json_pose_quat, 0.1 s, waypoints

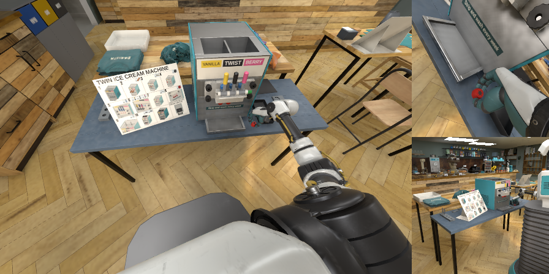R 490 -496 761, -1 -1 -100, 96 29 -2, 23, tips 15 28 124, 24 66 126, 6 66 125, -10 43 56, -22 42 51. Base. Head -20 52. Camera 96 -31 1386, 52 -21 -83, -34 -94 2
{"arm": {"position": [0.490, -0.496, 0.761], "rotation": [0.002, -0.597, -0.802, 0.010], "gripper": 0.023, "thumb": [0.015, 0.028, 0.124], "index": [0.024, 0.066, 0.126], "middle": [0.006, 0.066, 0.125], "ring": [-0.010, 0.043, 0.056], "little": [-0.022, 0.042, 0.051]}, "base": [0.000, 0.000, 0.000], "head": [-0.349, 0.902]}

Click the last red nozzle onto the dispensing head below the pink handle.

{"arm": {"position": [0.491, -0.496, 0.747], "rotation": [0.003, -0.595, -0.804, 0.013], "gripper": 0.009, "thumb": [0.016, 0.035, 0.123], "index": [0.023, 0.061, 0.124], "middle": [0.006, 0.063, 0.123]}, "head": [-0.360, 0.901]}
